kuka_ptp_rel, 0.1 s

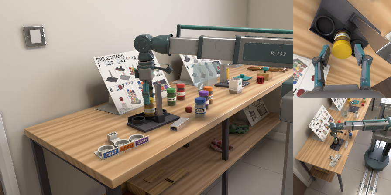R joints 63 97 103 88 0 -96 -4, 340 -580 100, 0 -1 -100, 86 50 0, 57. Torso joints 623. Base. Camera 1072 121 391, -69 -67 -27, -68 73 -7

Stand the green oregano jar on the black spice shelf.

PTP_REL {A1 -0.22, A2 0.79, A3 2.5, A4 2.5, A5 -0.07, A6 -1.01, A7 2.62}
